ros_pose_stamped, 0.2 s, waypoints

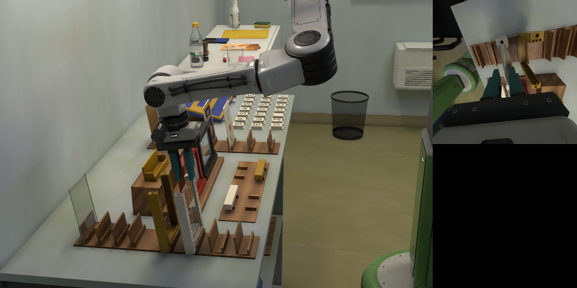R 564 326 188, -14 0 -99, 99 5 -14, 20. Base. Camera 187 1586 778, 21 -91 -37, -98 -22 -3
pose: {position: {x: 0.5643, y: 0.3262, z: 0.1876}, orientation: {x: -0.689, y: -0.721, z: 0.049, w: 0.050}}
gripper: {position: 0.0204}
base: {forward: 0.0000, left: 0.0000, turn_left: 0.000}

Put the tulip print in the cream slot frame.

pose: {position: {x: 0.5694, y: 0.3005, z: 0.2125}, orientation: {x: -0.689, y: -0.721, z: 0.050, w: 0.050}}
base: {forward: 0.0001, left: 0.0001, turn_left: 0.000}
